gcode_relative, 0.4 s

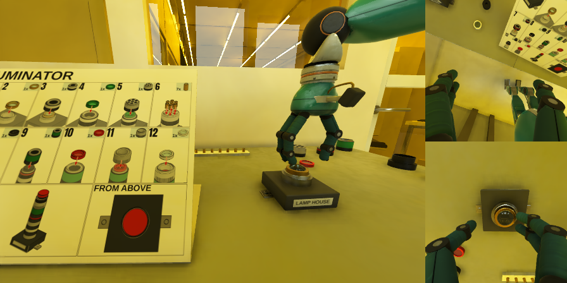R 379 -347 94, -1 -1 -100, 27 96 -1, 68, tips 0 -43 146, 12 42 146, -12 42 147. L 362 329 308, 24 0 -97, 0 -100 0, 126, tips 0 75 145, 12 -74 147, -12 -74 147. Base. Camera 191 -37 192, 89 -39 -22, -40 -91 0

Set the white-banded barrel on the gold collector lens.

T1 G91 G1 X-27.5 Y-88.4 Z11.4 A0.2 B0.3 C-2.8 S72.3
